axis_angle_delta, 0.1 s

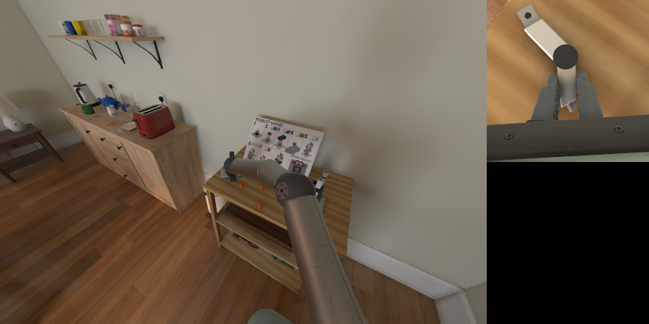R 554 592 830, 41 33 -85, 63 -77 0, 17. Base. Camera 7 194 1485, 67 39 -63, 51 -86 0

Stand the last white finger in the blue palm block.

position: 0.4 -1.8 3.0; rotation: -0.98 -0.01 0.18 4.2; gripper: 0.0
base: 0.0 0.0 0.0
